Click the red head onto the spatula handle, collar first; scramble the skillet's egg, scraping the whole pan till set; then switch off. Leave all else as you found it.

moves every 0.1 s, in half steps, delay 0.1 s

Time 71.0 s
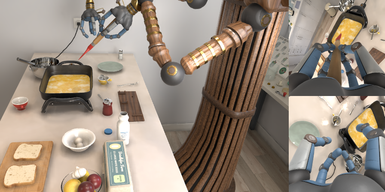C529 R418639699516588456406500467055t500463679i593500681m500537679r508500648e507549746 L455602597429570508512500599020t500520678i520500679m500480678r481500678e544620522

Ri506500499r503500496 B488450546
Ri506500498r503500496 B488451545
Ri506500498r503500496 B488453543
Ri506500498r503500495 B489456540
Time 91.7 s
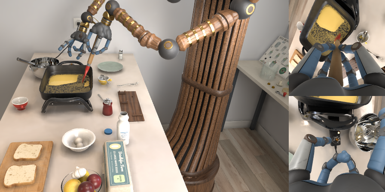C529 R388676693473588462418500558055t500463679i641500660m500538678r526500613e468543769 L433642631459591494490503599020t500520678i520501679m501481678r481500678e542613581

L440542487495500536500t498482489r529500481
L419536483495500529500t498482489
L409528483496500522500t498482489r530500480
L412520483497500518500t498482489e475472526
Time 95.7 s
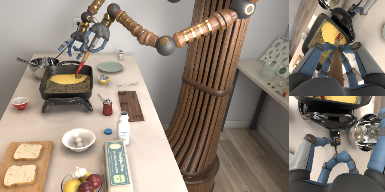C529 R388676693473588462418500558055t500463679i641500660m500538678r526500613e468543769 L423646650447584492490503599020t500520678i520501679m500481678r481500678e539612592

L424526484497500520500t497482489
L424518484496500515500t497482489
L433514486497502513500t497482489e478472526
L451508488t497482489
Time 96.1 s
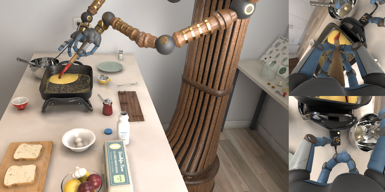C529 R387676693473588462418500558055t500463679i641500660m500538678r526500613e468544769 L406651647436576490489505599020t500520678i520501679m500481678r481500678e539612596

L473502489501500506500t497482489
L498502496t497482489r529500481
L516504499501500498500t498482489
L538498506500500493500t498482489
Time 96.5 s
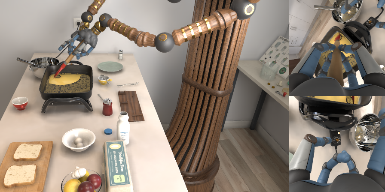C529 R388676693473588462418500558055t500463679i641500660m500538678r526500613e468543769 L402651646433574490490504599020t500520678i520501679m501481678r481500677e537609597

L563488513502500491500t498482489
L582482515503500487500t498482489r530500480e513516480
L589476515503500482500t497482489e508506483
L580470514504500475500t497482489e494488498
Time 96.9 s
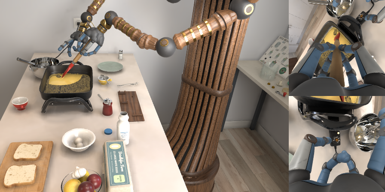C529 R387676693473588462418500558055t500463679i641500660m500538678r526500613e468543769 L415649648439579491490504599020t500520678i520501679m500481678r481500678e540614593

L567468511504500468500t498482489r529500481
L548468509506500466500t497482489
L532472504506500466500t497482489
L523476487506500469500t497482489r530500480
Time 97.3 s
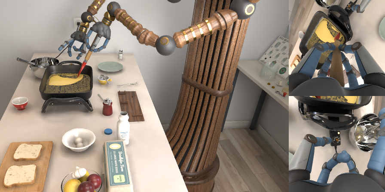C529 R388676693473588462418500558055t500463679i641500660m500538678r526500613e468544769 L428644651456590494491502600020t500520678i520501679m500481678r481500678e539611592

L520476467505500474500t497482489
L520482455503498487500t497482489
L517488455499498504500t497482489
L502508471495500519500t498483490i475500485m500523486r527500483e520526470
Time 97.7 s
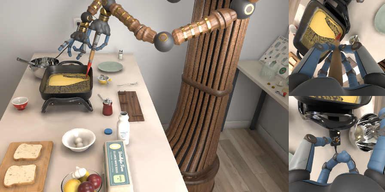C529 R387676693473588462418500558055t500463679i641500660m500538678r526500613e468543769 L432640644468595497490500600020t500520678i520501679m501481678r481500678e536606591

L483526487492500530500t498487493i481500489m500518490r522500487e524534478
L464538495493500535500t498486492i479500488m500519489r524500485e524538488
L445540493494500538500t498484491i476500486m500522487r527500483e521534496
L424538484493500532500t498482489i473499484m499525485r529500480e505512509
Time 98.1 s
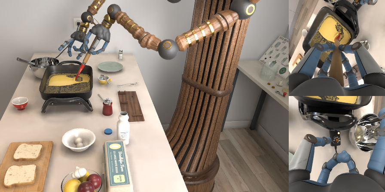C529 R388676693473588462418500558055t500463679i641500660m500538678r526500613e468544769 L425646640448585493490503599020t500521678i521501679m501480678r481500678e542614585

L412530480495500524500t498481489i472499483m499526484r530500480e489490521
L412520480497500518500t498482489e477474530
L421514482499500514500t498482489e476468532
L446506471500502510500t498482489i473500484
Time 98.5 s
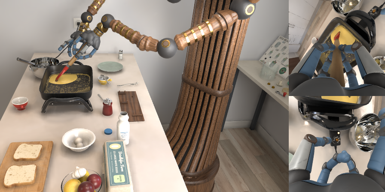C529 R387676693473588462418500558055t500463679i641500660m500538678r526500613e468544769 L405652636435575489489505599020t500520678i520501679m500480678r481500678e541614589

L474502458t498482489
L507496452t498482489
L532492459500500500500t498482489
L556492480501498496500t498482489r530501480
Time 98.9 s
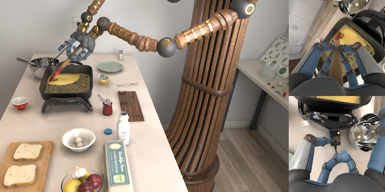C529 R387676693473588462418500558055t500463679i641500660m500538678r526500613e468543769 L401652628433573490490505599020t500520678i520501679m500480678r481500678e541612587

L576486506502498491500t498482490e518520476
L591482519501500486500t498482490e516516479
L597476522503500480500t498482490r529501481e511510486
L588468520506500472500t498482489e494490498
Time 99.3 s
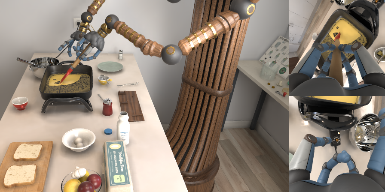C529 R388676693473588462418500558055t500463679i641500660m500538678r526500613e468544769 L418650628438578491490504599020t500520678i520501679m500480678r481500678e547619579

L573462513507500465500t498482489r530500480e474466508
L553462510506500459500t498482489
L534466506506500459500t498482489
L519472489507500465500t498482489r530501480
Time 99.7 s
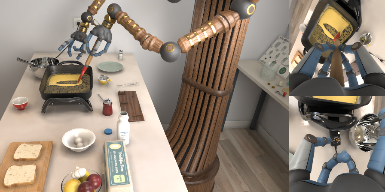C529 R388676693473588462418500558055t500463679i641500660m500538678r526500613e468544769 L433643631459591495491502600020t500520678i520501679m500480678r481500678e545615579

L510480467505498474500t498482489
L513488457500500493500t497482489
L519492459498500509500t497482490
L518494473497500510500t498484491i475500486m500524486r527501483
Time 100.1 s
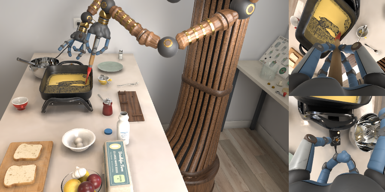C529 R387677693473588462418500558055t500463679i641500660m500538678r526500613e468543769 L435640624470595497491501600020t500520678i520501679m500480678r481500678e541609579

Lt498488493i481500490m500518490r522501487
Lt498487493r523501486
Lt498487493
Lt498485492i477499487m499521488r526501484
